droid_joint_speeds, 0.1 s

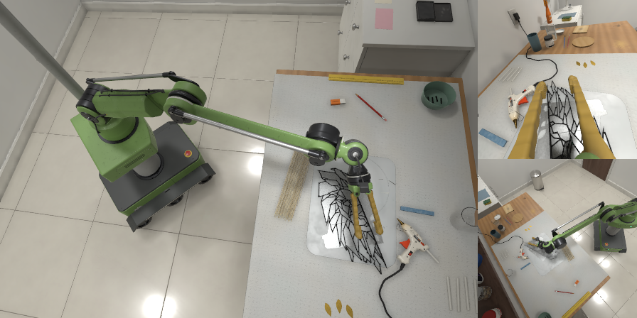R joints 55 68 95 -57 64 -106, 530 -1043 135, -38 -79 -49, -91 42 1, 48. Torso joints 49. Camera 197 -999 1135, 15 38 -91, 80 -59 -11

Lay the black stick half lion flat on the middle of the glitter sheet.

done
